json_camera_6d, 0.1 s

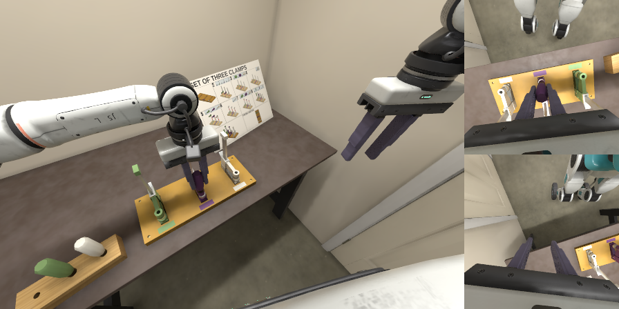R 301 -3 376, 0 69 72, -100 5 -6, 50. L -97 79 464, -1 70 71, -87 35 -35, 28. Base. Camera 1337, 0 -70 -72
{"right": {"position": [0.301, -0.003, 0.376], "rotation": [0.076, 0.718, -0.691, -0.997, 0.052, -0.055], "gripper": 0.050}, "left": {"position": [-0.097, 0.079, 0.464], "rotation": [0.494, 0.623, -0.606, -0.869, 0.349, -0.350], "gripper": 0.028}, "base": [0.000, 0.000, 0.000]}

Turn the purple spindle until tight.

{"right": {"position": [0.301, -0.003, 0.377], "rotation": [0.076, 0.718, -0.692, -0.997, 0.052, -0.055], "gripper": 0.050}, "left": {"position": [-0.096, 0.078, 0.464], "rotation": [0.494, 0.628, -0.602, -0.870, 0.354, -0.344], "gripper": 0.043}, "base": [0.000, 0.000, 0.000]}
